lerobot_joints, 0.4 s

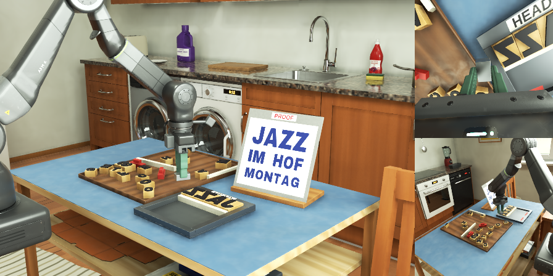R joints 14 47 84 0 49 11, 549 -188 73, 0 0 -100, -43 -90 0, 25. Torso joints 462. Base. Camera -381 -1232 530, 68 69 -25, 71 -71 -1
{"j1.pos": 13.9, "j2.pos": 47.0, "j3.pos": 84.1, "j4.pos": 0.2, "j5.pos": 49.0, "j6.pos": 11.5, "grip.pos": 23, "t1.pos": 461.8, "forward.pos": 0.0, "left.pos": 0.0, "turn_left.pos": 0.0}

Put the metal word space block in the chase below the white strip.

{"j1.pos": 24.7, "j2.pos": 47.6, "j3.pos": 84.5, "j4.pos": -0.1, "j5.pos": 47.8, "j6.pos": -13.9, "grip.pos": 17, "t1.pos": 461.9, "forward.pos": -0.2, "left.pos": -0.2, "turn_left.pos": 0.0}
